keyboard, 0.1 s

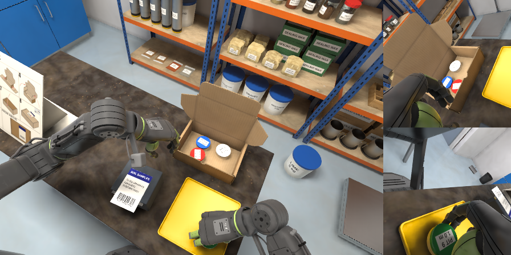R 102 671 101, -1 100 8, -99 0 -14, 48, tips 15 15 124, 24 78 125, 7 78 125, -10 40 61, -21 39 56. L -42 538 302, 0 100 0, -86 0 -50, 32, tips 15 -24 125, 24 -70 125, 7 -71 125, -10 -40 67, -21 -40 60. Base. Camera 702, 6 81 59, 100 -7 0

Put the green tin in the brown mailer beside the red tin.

R> d1 r18 w9 x15 L> x1
